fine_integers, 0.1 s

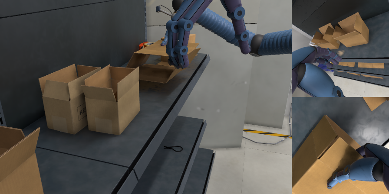R 532 -762 973, 74 55 -38, -31 -23 -92, 0, tips 15 27 145, 22 41 142, 7 43 141, -11 44 138. L 827 -33 1137, 0 0 -100, -100 0 0, 116, tips 15 27 139, 23 -111 142, 6 -111 142, -11 -111 137. Camera 1108 326 1248, -37 -84 -39, -91 41 -2
53206,-76180,97336,-17964,9079,-6062,15,1463,2658,14460,2223,4070,14203,655,4277,14073,-1057,4434,13782,82709,-3279,113748,22222,-22203,-49,11620,1506,2677,13883,2306,-11095,14215,600,-11080,14210,-1055,-11149,13747

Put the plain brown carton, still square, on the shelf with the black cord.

50068,-73742,97414,-17969,9053,-6048,0,1676,5476,14225,1707,2348,13211,595,3786,13823,-983,4088,13567,82708,-3271,113746,22224,-22203,-25,11620,1506,2677,13883,2306,-11095,14215,600,-11080,14211,-1055,-11149,13747
